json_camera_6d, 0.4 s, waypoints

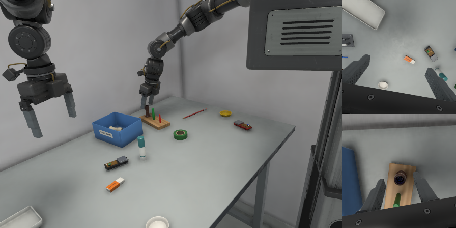R -123 -51 1174, -22 80 55, 51 -39 77, 55. L -307 21 618, 7 91 41, 35 -41 84, 110. Base. Camera 515, -7 -91 -41
{"right": {"position": [-0.123, -0.051, 1.174], "rotation": [-0.832, -0.452, 0.321, 0.507, -0.386, 0.771], "gripper": 0.055}, "left": {"position": [-0.307, 0.021, 0.618], "rotation": [-0.934, -0.084, 0.347, 0.350, -0.407, 0.844], "gripper": 0.110}, "base": [0.000, 0.000, 0.000]}

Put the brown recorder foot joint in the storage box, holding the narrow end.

{"right": {"position": [-0.131, -0.023, 1.193], "rotation": [-0.832, -0.454, 0.319, 0.507, -0.387, 0.771], "gripper": 0.055}, "left": {"position": [-0.307, 0.022, 0.618], "rotation": [-0.934, -0.084, 0.347, 0.350, -0.407, 0.844], "gripper": 0.110}, "base": [0.000, 0.000, -0.001]}
